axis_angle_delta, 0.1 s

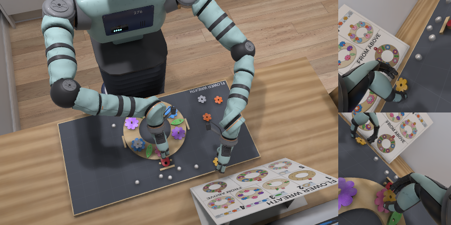R 548 1 59, 0 0 -100, 100 -4 0, 27, tips 13 16 104, 20 56 106, 5 56 105. L 655 199 40, 0 0 -100, -93 36 0, 45, tips 13 -10 105, 20 -68 106, 5 -68 105. Base. Camera 848 -120 1128, -38 17 -91, 30 95 5

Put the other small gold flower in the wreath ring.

right position: 0.0 0.0 -0.6; gripper: 1.2; thumb: 0.2 1.7 -0.4; index: -0.1 -0.9 -0.2; middle: 0.0 -0.7 -0.3
left position: 0.0 0.0 -0.5; gripper: 4.5; thumb: 0.0 0.1 0.0; index: 0.0 0.0 0.0; middle: 0.0 0.0 0.0
base: 0.0 0.0 0.0
